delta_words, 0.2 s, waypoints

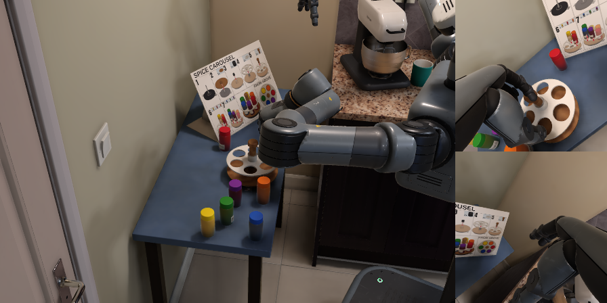R 239 637 1576, 0 100 0, -16 0 99, 96, tips 17 -13 122, 29 106 123, 6 107 125, -18 107 121. L 124 902 1322, 1 100 2, 96 0 -28, 26, tips 17 -17 124, 26 -75 125, 6 -44 75, -13 -40 67. Camera 1059, -1 59 81, 100 1 0

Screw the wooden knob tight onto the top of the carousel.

R right 0 L left 9 up 3 away 1 tipnear 1 ccw 1 close 6t501494499i500506499m500500500r500500499
